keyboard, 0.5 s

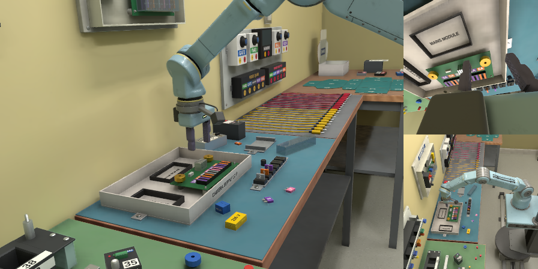R -38 276 893, -1 100 4, 56 -3 83, 57. Base. Camera 342, -2 27 96, 100 6 0

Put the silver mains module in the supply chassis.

> d17 f1 w43 i1 q21 l1
